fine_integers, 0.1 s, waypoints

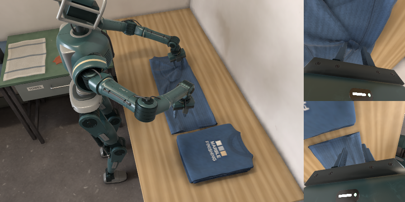R 446 -315 953, -11 -1 -99, -99 1 11, 44. L 596 179 844, 20 0 -98, 98 3 20, 44. Base. Camera 129 -1148 2114, 13 64 -76, 97 -23 -3
44595,-31453,95295,21461,-21738,-1079,4406,59556,17861,84380,20858,21469,2105,4371,0,0,0

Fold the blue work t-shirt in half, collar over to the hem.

44602,-31460,95271,21455,-21734,-1066,4406,59758,18001,86511,21748,20620,2224,4371,-51,-5,0
